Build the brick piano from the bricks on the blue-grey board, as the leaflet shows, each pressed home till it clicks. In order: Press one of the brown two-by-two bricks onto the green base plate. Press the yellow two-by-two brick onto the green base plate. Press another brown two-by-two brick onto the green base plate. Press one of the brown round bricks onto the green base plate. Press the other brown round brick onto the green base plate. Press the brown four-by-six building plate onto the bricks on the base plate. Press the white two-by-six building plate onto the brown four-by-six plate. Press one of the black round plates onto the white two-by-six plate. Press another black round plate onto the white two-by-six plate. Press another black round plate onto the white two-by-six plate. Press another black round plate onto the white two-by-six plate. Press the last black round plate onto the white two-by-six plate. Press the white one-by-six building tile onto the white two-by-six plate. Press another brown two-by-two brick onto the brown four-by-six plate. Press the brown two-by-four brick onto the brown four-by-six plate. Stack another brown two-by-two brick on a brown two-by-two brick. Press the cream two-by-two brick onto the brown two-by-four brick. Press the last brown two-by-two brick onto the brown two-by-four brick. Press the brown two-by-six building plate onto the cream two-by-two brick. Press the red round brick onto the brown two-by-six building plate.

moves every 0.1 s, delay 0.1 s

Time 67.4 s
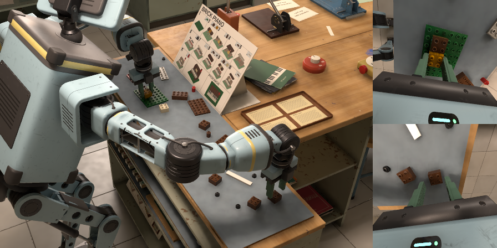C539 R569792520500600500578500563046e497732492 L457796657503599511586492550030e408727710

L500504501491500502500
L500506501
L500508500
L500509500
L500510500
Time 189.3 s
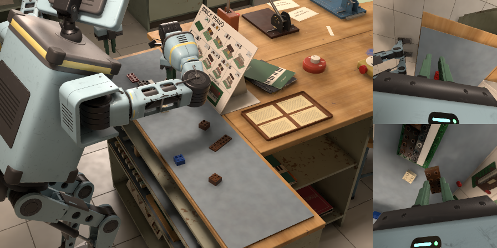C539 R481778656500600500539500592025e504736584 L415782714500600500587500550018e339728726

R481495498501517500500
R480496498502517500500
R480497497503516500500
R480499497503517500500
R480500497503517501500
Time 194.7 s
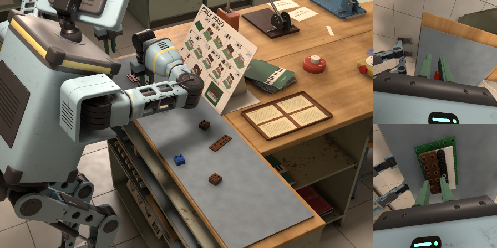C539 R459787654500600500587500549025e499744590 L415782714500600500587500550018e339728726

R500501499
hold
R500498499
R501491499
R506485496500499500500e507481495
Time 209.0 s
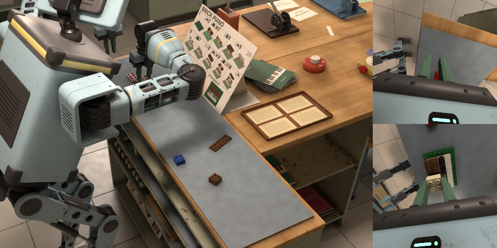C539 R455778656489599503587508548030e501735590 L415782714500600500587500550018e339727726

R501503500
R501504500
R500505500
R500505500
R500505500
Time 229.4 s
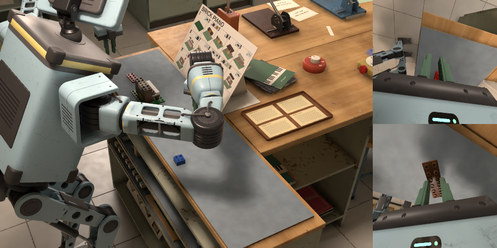C539 R508778606501600500592499461025e514733530 L415782714500600500587500550018e339728726

R462495535500483501500e502498544
R462496535500483500500e500498544
R462496535501482500500e497498544
R462497535502482500500e494499544
R462498534503482499500e492499542
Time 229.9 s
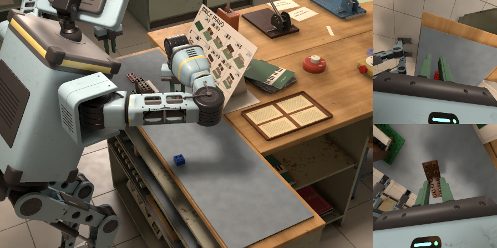C539 R487775625500600500600500495025e515731554 L415782714500600500587500550018e339727726

R462498534503482499500e489499543
R462498534503482499500e486498543
R461499535504482498500e484498542
R462500535504483498500e482498540
R466502531503484498500
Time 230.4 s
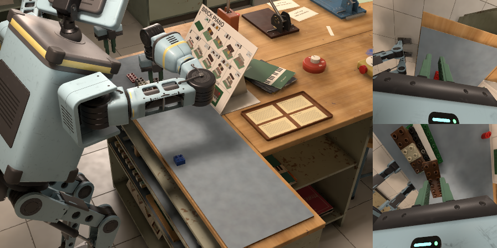C539 R464774646502600506595496532025e506730582 L415782714500600500587500550018e339727726

R473505524503487498500
R481507516503491499500
R491507507503496499500
R497506502
hold
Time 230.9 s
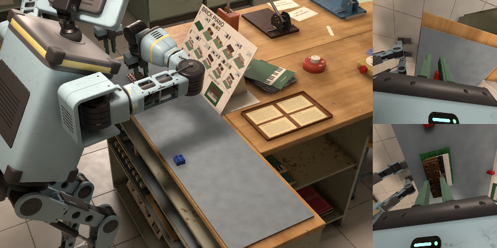C539 R454776655503599511588492547025e501731591 L415782714500600500587500550018e339727726

hold
hold
hold
R501502499
R502503500
R502503501
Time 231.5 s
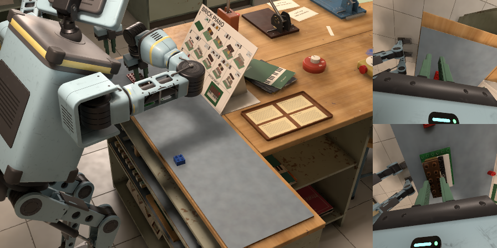C539 R454778655503599512588491547025e501732590 L415782714500600500587500550018e339727726

R501502502
R500501502
R500501501499500500500
R500502501496500501500
R500503501493500502500
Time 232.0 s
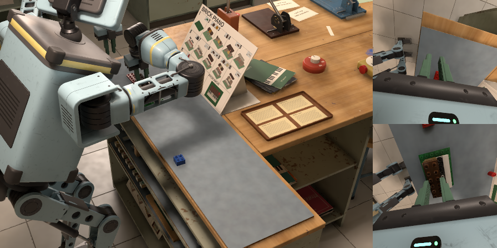C539 R454779656503600509588493547025e500733591 L415782714500600500587500550018e339727726

R500504501492500503500
R500505500494500502500
R500506500
R500507500
R500510500
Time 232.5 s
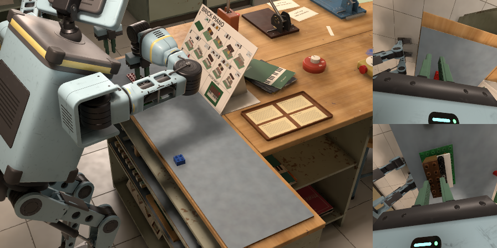C539 R454779656500600500588500548025e498733594 L415782714500600500587500550018e339727726

R500512500
R500514500
R500516500
R500517500
R500518500
R500518500
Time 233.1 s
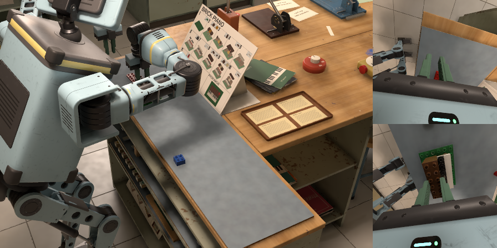C539 R454781656500600501588499548025e498734594 L415782713500600500587500550018e339727726

R500520500
R501501501500500500500
hold
R500501501500500500500
R499501499
hold
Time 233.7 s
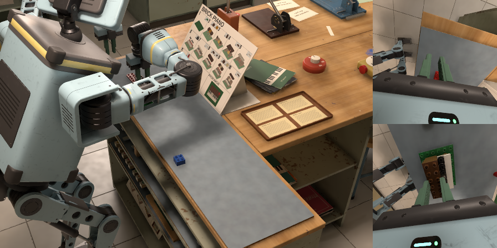C539 R454781657500600501588500547025e498734594 L415782714500600500587500550018e339727726

hold
R500500500
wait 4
R500500500500500500510
hold
hold
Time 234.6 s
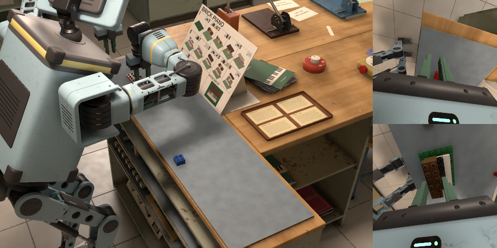C539 R454781657500600501588500548035e498734594 L415782714500600500587500550018e339727726

hold
R501498500
R502492500499502500500
R505488500499505500500
R510490502499510500500
R516494504500514500500
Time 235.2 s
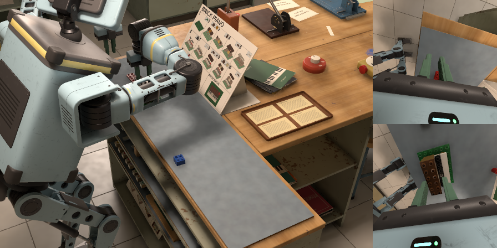C539 R457777657500600499592500540035e499732594 L415782714500600500587500550018e339727726

R519496504500516500500
R520497504500518500500
R520498505500518500500
R520499505500518500500
R520500505500518500500
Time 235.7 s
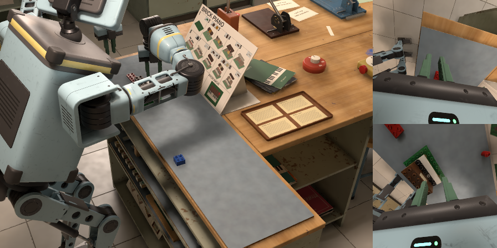C539 R466775659500600499599501512035e500732592 L415782714500600500587500550018e339727726

R520500505500518500500
R520500505501518500500
R520501505501518499500e503498495
R520502505500518499500e501496499
R520501505500518500500
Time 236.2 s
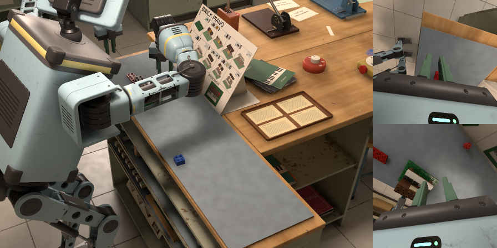C539 R477775662500600500597500477035e501731590 L415782714500600500587500550018e339727726

R520502505500518500500
R520503505500518500500
R520503505500517500500
R520504505500518500500
R520505504500518500500
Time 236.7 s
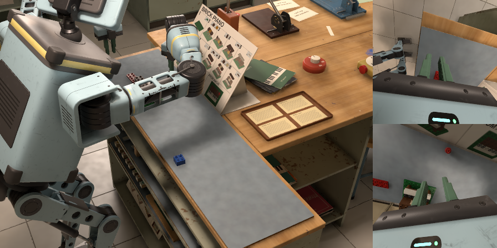C539 R490777665499600500582501442035e501732590 L415782714500600500587500550018e339727726

R520507504501518499500
R520508505501518499500
R520511505500518500500
R520514505500517500500e497504505
R518519504500515499500e498504502
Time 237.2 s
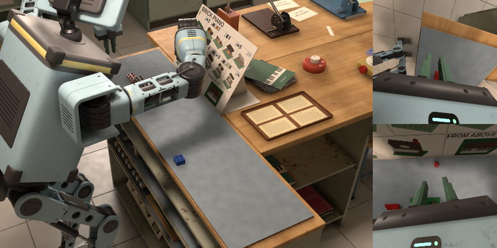C539 R501782668499600500558500418035e500734591 L415782714500600500587500550018e339727726

R513523503500512499500
R508522502500508500500
R504515501 L500500500
R501508501
hold
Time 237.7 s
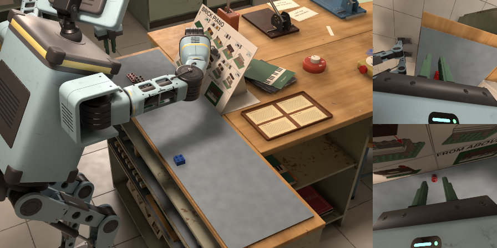C539 R505791669499600500547500412035e499737592 L415782714500600500587500550018e339727726

hold
hold
R500504500500500500495
R500508500
R499512500
R500511500
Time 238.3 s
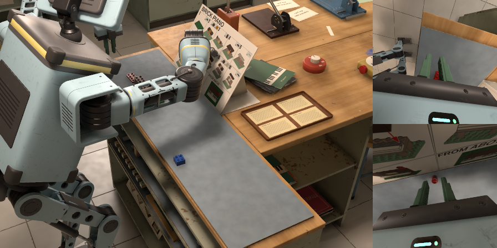C539 R505794669500600500547500412030e499740592 L415782714500600500587500550018e339727726

R500509500
R500505500
hold
hold
R500500500501500500470
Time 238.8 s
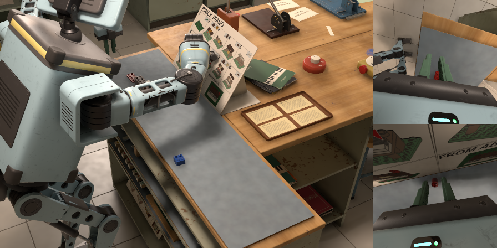C539 R504798669499600500547500412030e499741592 L415782714500600500587500550018e339727726

hold
hold
R500500500
R500499500
R500493500
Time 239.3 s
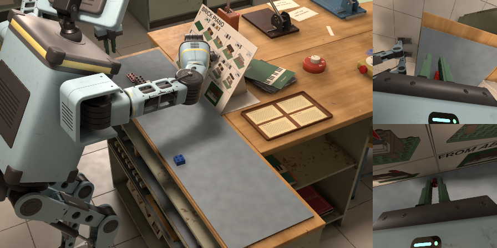C539 R505798669499600501547501412014e499741592 L415782714500600500587500550018e339727726

R499485500
R494474499
R488467499
R479465499e502481499
R469468498499500500500
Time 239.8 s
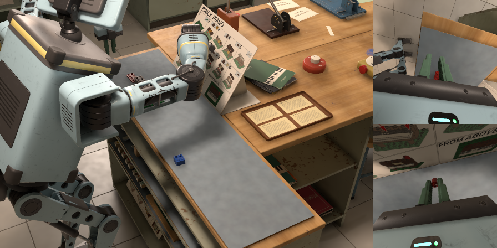C539 R499783668500600501547501412014e500734591 L415782714500600500587500550018e339727726

R462474497
R457481497499500499500
R454487497499500498500
R453491497499500498500
R452494497499500498500e490494513
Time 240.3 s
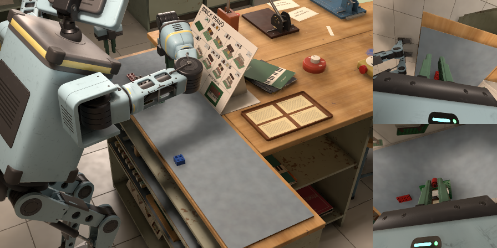C539 R476773667503600500547498412014e498730595 L415782714500600500587500550018e339727726

R452497497499500497500
R453499497499499497500
R453502497499499497500e484488517
R460505498499500497500e484486516
R471507498499500498500e486495514
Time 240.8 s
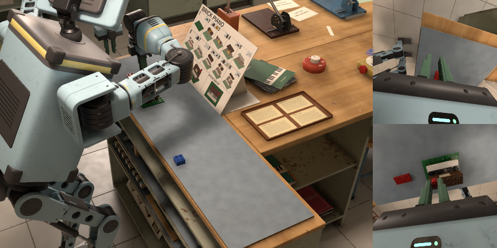C539 R451773665510600498547493412014e490725604 L415782714500600500587500550018e339727726

R483508499499500498500
R494506500
R498504500
hold
hold
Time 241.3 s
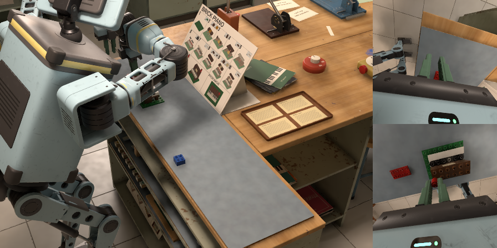C539 R446776665511599497547492412014e487726606 L415782714500600500587500550018e339728726

hold
R501500499
R501501499
R501502499
R502503499
R502503499
R502503499
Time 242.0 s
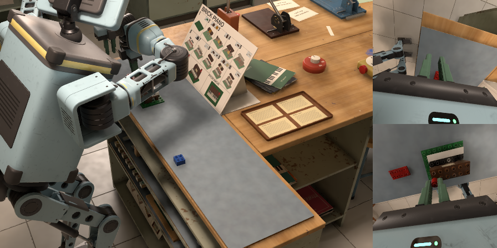C539 R447777664511599497547492412014e488727605 L415782714500600500587500550018e339728726

R502502500501500503500
R502502500503500509500
R501503500503500510500
R501505500501500506500
R500506500
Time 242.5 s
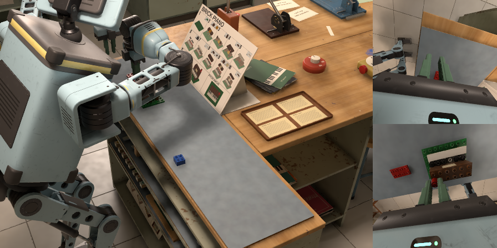C539 R448778664501600500548500412014e492731602 L415782714500600500587500550018e339728726

R500507500500500500500
R500509500
R500500500
hold
hold
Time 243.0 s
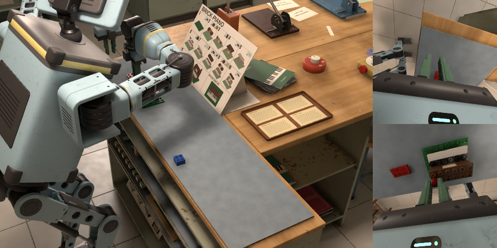C539 R448778664500600500548500412014e492731602 L415783714500600500587500550018e339728726

hold
hold
hold
R500500500500500500540
hold
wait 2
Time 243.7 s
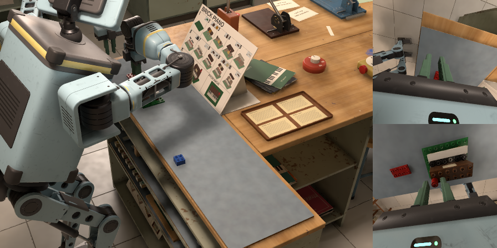C539 R448778664500600500548500412041e492731601 L415782714500600500587500550018e339728726

hold
hold
hold
R500494500
R500486500
R500476498
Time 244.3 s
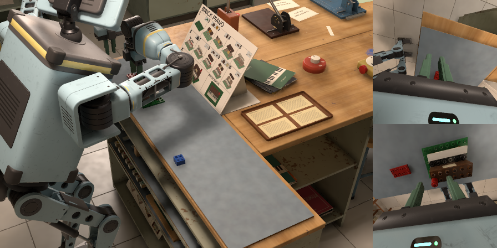C539 R448777664500600500548500412054e492729602 L415782714500600500587500550018e339728726

R500467495
R503462487e505474493
R505463476e512466482
R507471465e517473475
R509483458
